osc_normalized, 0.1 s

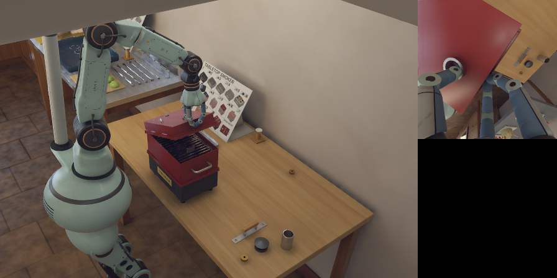R 362 -122 377, -1 -13 -99, -3 -99 13, 25, tips 0 -51 147, 6 2 146, -4 2 146. Base. Camera -435 -1283 1301, 49 65 -58, 81 -59 2

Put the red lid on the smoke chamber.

[-0.001, -0.035, -0.067, 0.071, -0.003, 0.001, 0.43, 0.000, 0.000, 0.000, 0.000, 0.000, 0.000, 0.000, 0.000, 0.000, 0.000, 0.000, 0.000]
